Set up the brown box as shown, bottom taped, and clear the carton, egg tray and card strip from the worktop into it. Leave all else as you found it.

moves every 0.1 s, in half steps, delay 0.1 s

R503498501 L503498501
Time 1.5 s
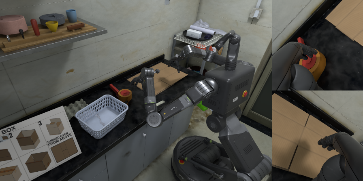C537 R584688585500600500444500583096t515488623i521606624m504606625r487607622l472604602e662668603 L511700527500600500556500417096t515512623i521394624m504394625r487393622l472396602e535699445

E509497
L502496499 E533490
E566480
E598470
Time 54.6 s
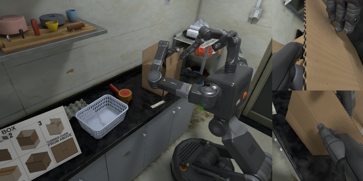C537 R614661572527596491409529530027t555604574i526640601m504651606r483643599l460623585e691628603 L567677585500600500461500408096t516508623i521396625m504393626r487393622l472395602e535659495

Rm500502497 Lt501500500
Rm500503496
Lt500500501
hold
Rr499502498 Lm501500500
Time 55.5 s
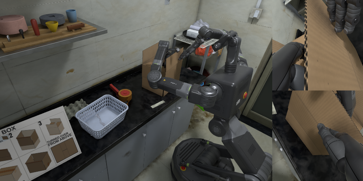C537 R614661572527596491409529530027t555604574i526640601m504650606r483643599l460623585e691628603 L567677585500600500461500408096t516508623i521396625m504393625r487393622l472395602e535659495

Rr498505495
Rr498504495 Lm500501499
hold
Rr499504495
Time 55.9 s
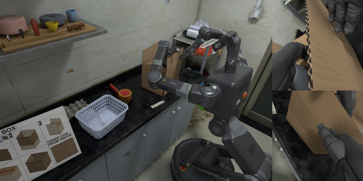C537 R614661572528596491409529530027t555604574i526640601m504651606r482645598l460623585e691628603 L567677585500600500461500408096t515508622i521396625m504394624r487393622l472395602e535659495

Rr499504494
Rr499505494 Lm501500501
Rr500504495
hold
Rr500504495
Rr500503496 Lt502500501m501500501
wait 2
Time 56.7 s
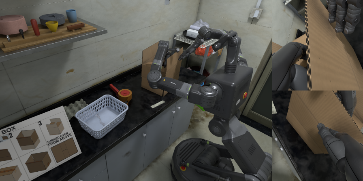C537 R614661572528596491409529530027t555604574i526641601m504651606r482645597l460623585e691628603 L567677585500600501461500408096t515508623i521396625m504394626r487393622l472395602e535659495

Lt502500500
Rr500504495
hold
Rr501503495
Rr501503496
Ri500499500r501503495
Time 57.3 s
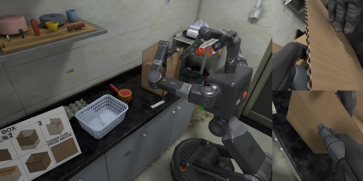C537 R614661572528596491409529530027t555604574i526641601m504651606r482645597l460623585e691628603 L567677585500600500461500408096t515508623i521396625m504394626r487393622l472395602e535659495

Ri501503496
Rr500503496 Lt502500500m502500500
Rr500504496
hold
Ri500499500r500503497 Lm501500499
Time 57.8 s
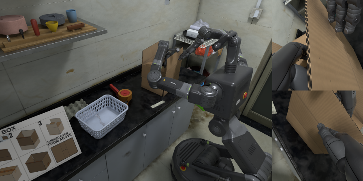C537 R614661572528596491409529530027t555604574i527641601m504651606r483646597l460623585e691628603 L567677585500600500461500408096t515508623i521396625m505394626r487393622l472395602e535659495

Ri500503496r500504494
Rr500503496
Rr499504494 Lm500500501
Rr499502497
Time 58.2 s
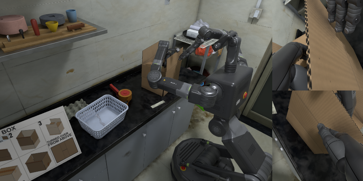C537 R614661572528596491409529530027t555604574i526641600m504651605r482646596l460623585e691628603 L567677585500600500461500408096t516508623i521396625m505394625r487393622l472395602e535659495

hold
Ri500499500 Lt502500500m499500500
Ri500503496
Rr500502498
hold
Rr500501498
Ri500499500
Ri501502497
